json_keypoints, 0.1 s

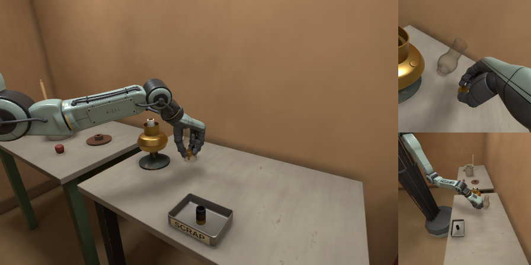R 662 -148 101, 1 0 -100, 100 0 1, 16, tips 19 37 149, 31 73 150, 8 73 149, -13 50 70. Camera 212 -694 463, 63 68 -38, 73 -68 -1
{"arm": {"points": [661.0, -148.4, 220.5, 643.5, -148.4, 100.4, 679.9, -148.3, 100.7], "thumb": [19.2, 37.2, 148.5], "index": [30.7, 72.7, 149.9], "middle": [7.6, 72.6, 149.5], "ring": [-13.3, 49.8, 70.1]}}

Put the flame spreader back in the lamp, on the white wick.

{"arm": {"points": [654.7, -120.6, 261.7, 644.1, -120.3, 141.7, 665.6, -120.2, 141.7], "thumb": [21.3, 49.9, 145.6], "index": [29.7, 66.1, 147.9], "middle": [7.6, 67.6, 147.5], "ring": [-13.3, 50.4, 68.0]}}
